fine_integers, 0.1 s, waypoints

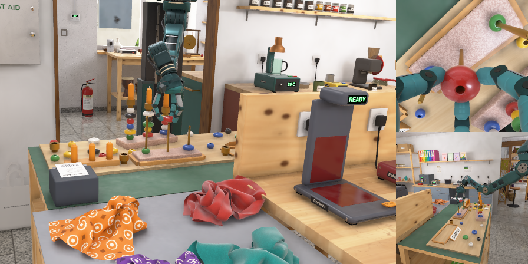R 633 -202 170, 0 0 -100, -91 -40 0, 38, tips 0 -30 152, 23 13 152, -21 12 152. Base. Camera 2080 -699 525, -89 38 -26, 37 92 6
63341,-20247,16995,-26305,17126,-11,3771,0,-2973,15241,2334,1347,15231,-2147,1240,15197,0,0,0

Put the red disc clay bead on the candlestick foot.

63335,-20268,16135,-26322,17045,-14,2333,0,-1648,14741,724,442,14524,-939,335,14596,65,0,3
